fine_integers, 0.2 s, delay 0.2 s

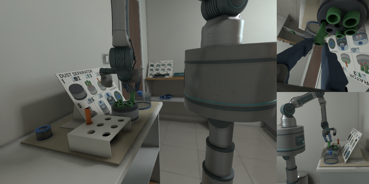R 394 208 1031, 51 -61 -61, 77 64 -1, 31. Base. Camera -93 702 1177, 63 -74 -23, -77 -64 -6
39413,20776,103063,9559,20605,-4793,3063,0,0,0

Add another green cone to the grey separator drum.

39330,20811,97996,9558,20615,-4791,2479,-3,1,-1
